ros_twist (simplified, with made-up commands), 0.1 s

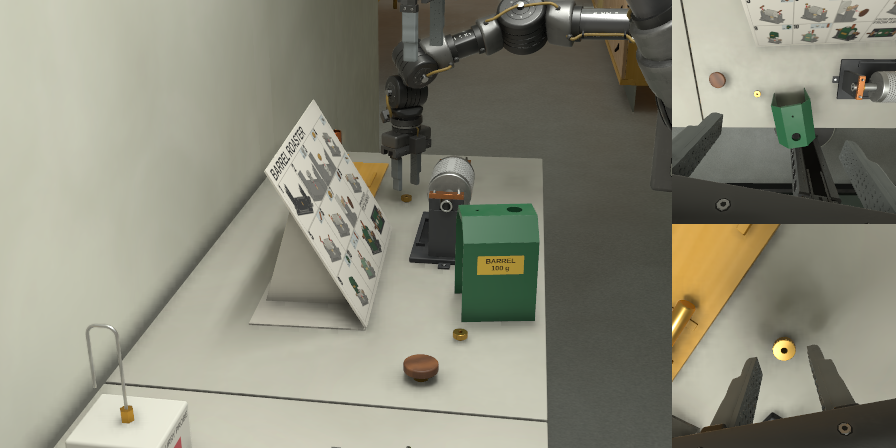R 678 -178 47, 0 0 -100, -42 -91 0, 44. L 474 306 458, 0 0 -100, 0 -100 0, 110. Base. Camera 4 1678 754, 39 -84 -38, -91 -41 -3

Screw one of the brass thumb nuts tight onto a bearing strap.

right_twist: {linear: {x: 0.000, y: 0.000, z: 0.000}, angular: {x: 0.00, y: 0.00, z: 0.00}}
right_gripper: {position: 0.044}
left_twist: {linear: {x: 0.000, y: 0.000, z: 0.000}, angular: {x: 0.00, y: 0.00, z: 0.00}}
left_gripper: {position: 0.110}
cmd_vel: {linear: {x: 0.000, y: 0.000}, angular: {z: 0.00}}
